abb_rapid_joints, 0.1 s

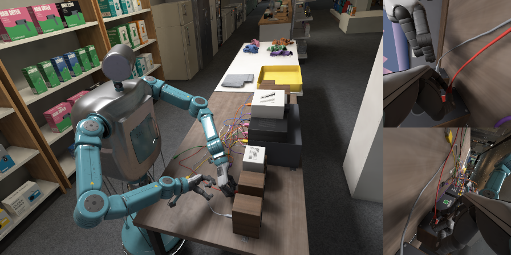R joints 63 55 -92 114 -25 -20 17, 523 -135 84, 90 6 -43, -6 100 0, 33, tips 16 14 109, 15 80 110, 6 44 74. L joints 75 5 -95 64 54 -25 -31, 601 -92 41, 63 -3 -78, 4 100 0, 1, tips 19 -34 107, 19 -57 108, 6 -44 66. Torso joints 300. Base. Camera 739 -779 830, -34 78 -52, 94 33 -12
T_ROB_R: MoveAbsJ [62.9,55.2,-92.2,113.6,-24.9,-19.5,16.6], vmax, fine, tool0;
T_ROB_R: g_MoveTo 33.2;
T_ROB_R: Set_thumb [15.6,13.7,108.7];
T_ROB_R: Set_index [15.3,80.1,109.7];
T_ROB_R: Set_middle [6.4,43.8,74.3];
T_ROB_L: MoveAbsJ [75.5,5.3,-94.8,64.2,54.4,-24.6,-30.8], vmax, fine, tool0;
T_ROB_L: g_MoveTo 0.8;
T_ROB_L: Set_thumb [18.6,-34.4,106.7];
T_ROB_L: Set_index [18.7,-56.6,108.5];
T_ROB_L: Set_middle [6.5,-43.7,65.6];
Set_torso [300.4];
Set_base [0.0,0.0,0.0];

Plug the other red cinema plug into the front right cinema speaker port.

T_ROB_R: MoveAbsJ [62.9,55.2,-92.2,113.4,-24.9,-19.4,16.6], vmax, fine, tool0;
T_ROB_R: g_MoveTo 33.4;
T_ROB_R: Set_thumb [15.7,12.8,108.6];
T_ROB_R: Set_index [15.0,80.2,109.7];
T_ROB_R: Set_middle [6.1,43.2,75.1];
T_ROB_L: MoveAbsJ [75.7,4.9,-95.1,63.2,55.7,-24.1,-31.8], vmax, fine, tool0;
T_ROB_L: g_MoveTo 0.1;
T_ROB_L: Set_thumb [20.9,-61.0,87.1];
T_ROB_L: Set_index [24.6,-30.9,86.6];
T_ROB_L: Set_middle [6.5,-43.7,63.2];
Set_base [-0.1,0.0,0.0];
